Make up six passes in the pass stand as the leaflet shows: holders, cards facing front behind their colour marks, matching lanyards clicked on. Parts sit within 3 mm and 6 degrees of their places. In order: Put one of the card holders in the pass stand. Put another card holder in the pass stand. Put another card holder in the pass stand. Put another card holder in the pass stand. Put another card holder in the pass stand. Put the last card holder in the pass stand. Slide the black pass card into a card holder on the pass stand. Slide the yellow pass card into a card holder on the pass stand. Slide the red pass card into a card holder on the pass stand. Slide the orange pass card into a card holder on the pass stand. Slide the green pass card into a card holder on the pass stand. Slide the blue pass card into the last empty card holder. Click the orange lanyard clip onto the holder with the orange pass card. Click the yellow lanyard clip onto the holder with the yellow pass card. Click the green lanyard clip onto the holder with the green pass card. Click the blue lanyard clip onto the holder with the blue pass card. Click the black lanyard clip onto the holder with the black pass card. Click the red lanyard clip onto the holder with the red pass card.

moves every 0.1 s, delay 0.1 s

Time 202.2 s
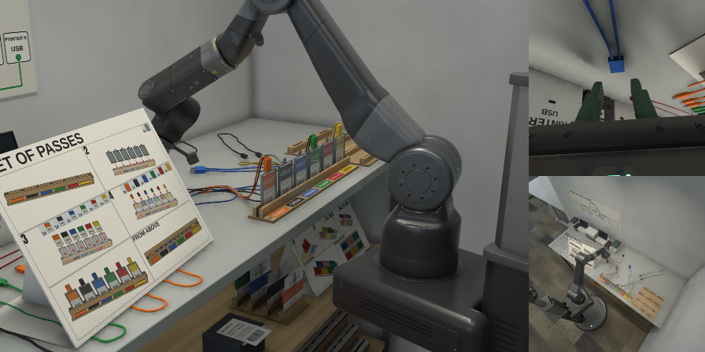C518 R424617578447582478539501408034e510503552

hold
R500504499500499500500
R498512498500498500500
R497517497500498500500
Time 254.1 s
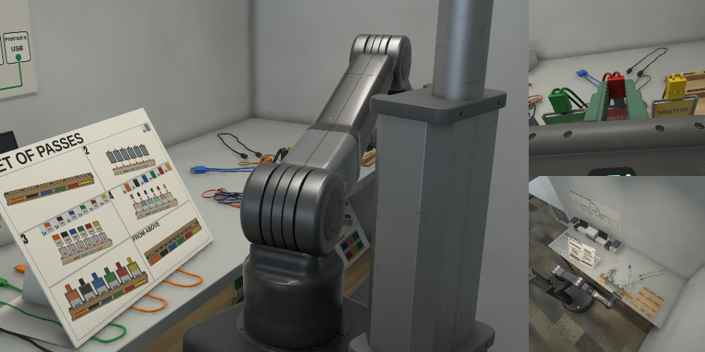C518 R542596649417508555555502583020e556538546

R499507499
R499505499
R500503499
hold
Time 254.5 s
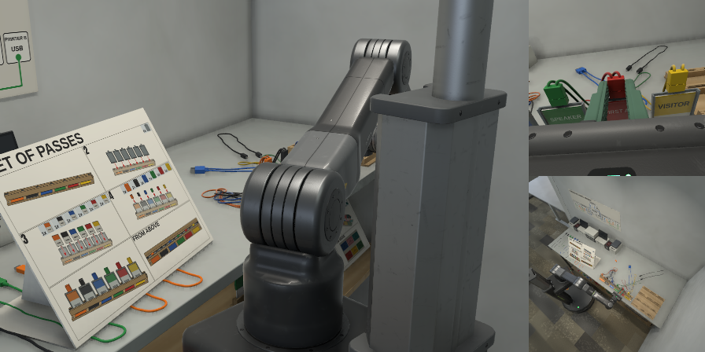C518 R542598649417508555555502583020e556539546

R500502499
R499499499
R499496499
R499495499
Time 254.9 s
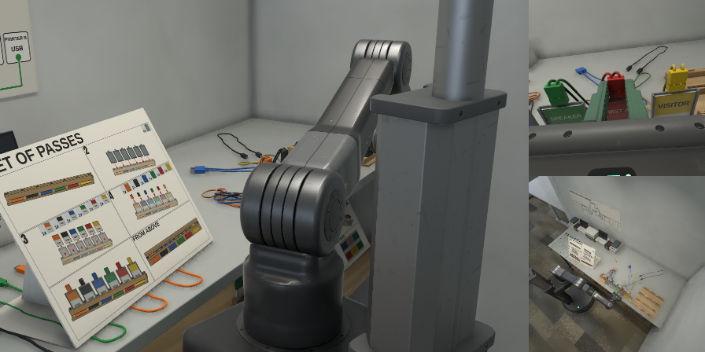C518 R542598649417508555555502583020e556539546

hold
hold
hold
R500502498501500501500
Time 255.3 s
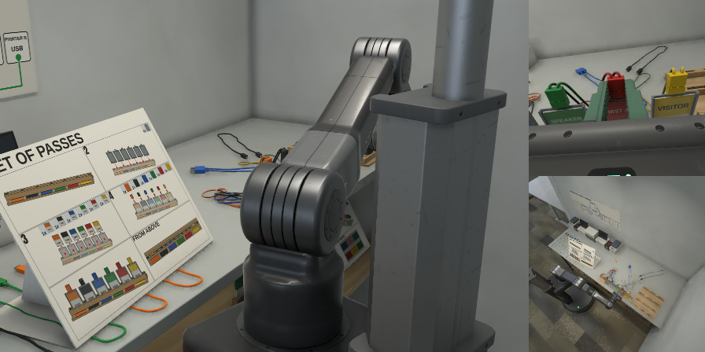C518 R542597649417508555555502583020e556538546

R500504497502500502500
R500503498501500502500
hold
hold
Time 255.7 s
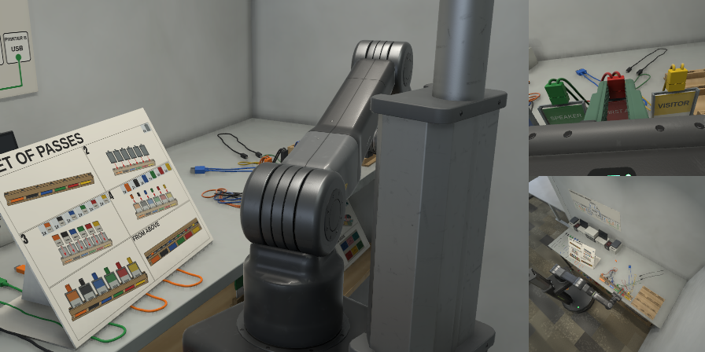C518 R542598648417505555555501583020e557540546

hold
R499500499500500500515
R499500499500500500514
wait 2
R499499499
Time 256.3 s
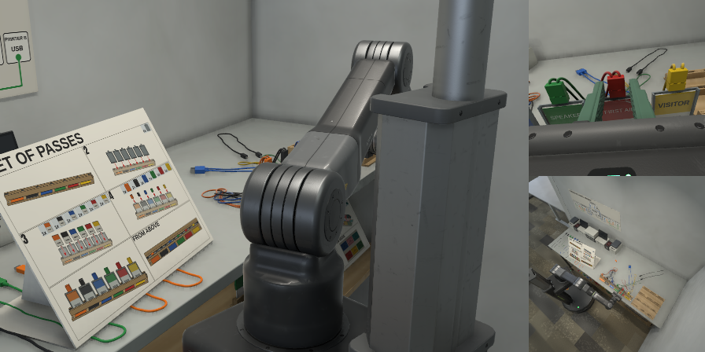C518 R542599648417505555555501583034e557540546

hold
hold
hold
R511493492500500500526
R520487484499500499500
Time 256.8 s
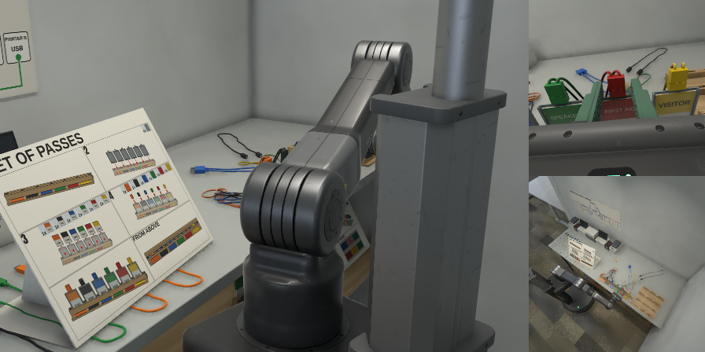C518 R544598647417506555555502583034e558539546

R515485480496499493500
R504486479492499488500
R498485479491499486500
R498486479491499485500
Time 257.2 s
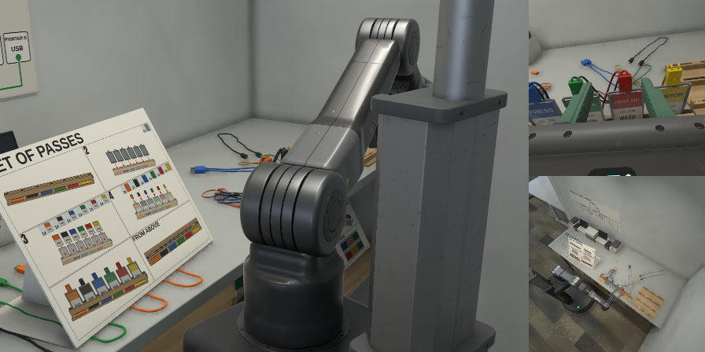C518 R548592639418523553555501584060e556525539

R500486479490499484500
R500486478490499484500
R500486477491499485500
R500486478491498485500
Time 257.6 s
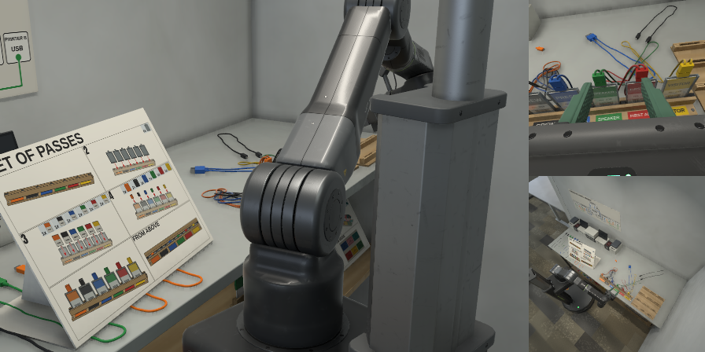C518 R548586629426548547554500584060e549509531

R500485478490498485500
R501485478490499484500
R501485477490499484500
R501485478491499485500
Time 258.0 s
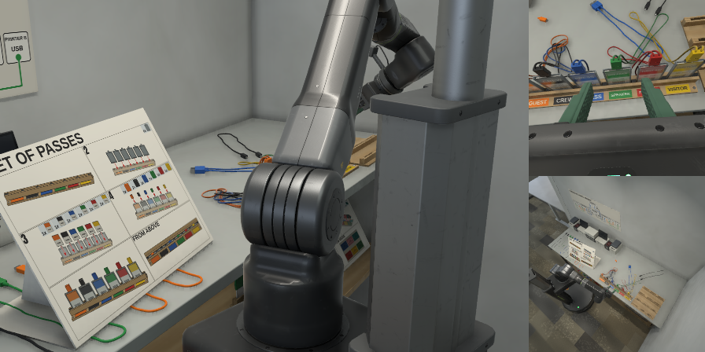C518 R549580621438568539553500585060e543500526

R501487481492499487500
R501489485493499490500
R500494491496500494500
hold
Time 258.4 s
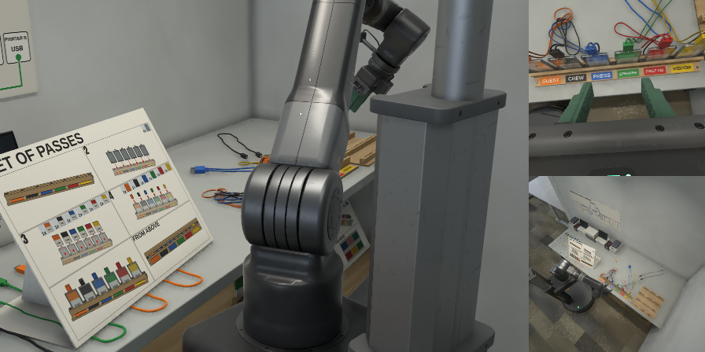C518 R550575614451582530552500585060e536492519

hold
hold
hold
hold
